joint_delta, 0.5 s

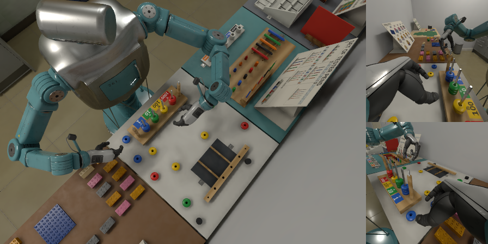R joints 17 57 7 131 97 -78 21, 369 -214 937, -33 48 -81, 84 54 -3, 28, tips 15 17 124, 15 76 125, 6 43 74. L joints 83 37 -60 92 115 -76 -1, 466 69 976, -56 -27 -78, -44 90 0, 28, tips 15 -17 124, 15 -77 125, 6 -44 74. Torso joints 219. Base. Camera 709 -135 1882, -22 21 -95, 68 73 1

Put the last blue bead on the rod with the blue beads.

R442429423464444547403501t500500500i500500500m500500500 L514648556492539454496499t500499500i500500500m500500499 T501
